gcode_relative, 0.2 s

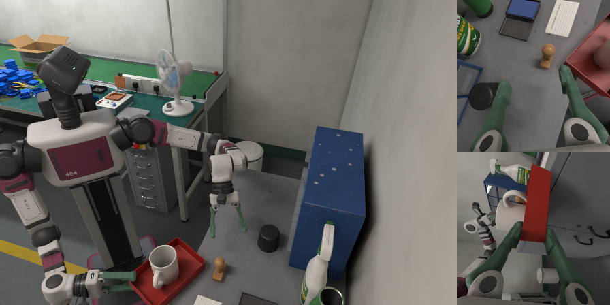R 478 43 880, 30 95 -11, -3 -10 -99, 36. L 502 359 972, 59 -16 -79, -22 -97 2, 87. Camera 1044 90 1743, -71 35 -61, 44 90 0

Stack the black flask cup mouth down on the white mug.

T1 G91 G1 X0.0 Y0.0 Z0.0 A0.0 B0.0 C0.0 S0.4
T2 G91 G1 X3.4 Y37.9 Z-5.9 A0.1 B0.0 C7.9 S86.6
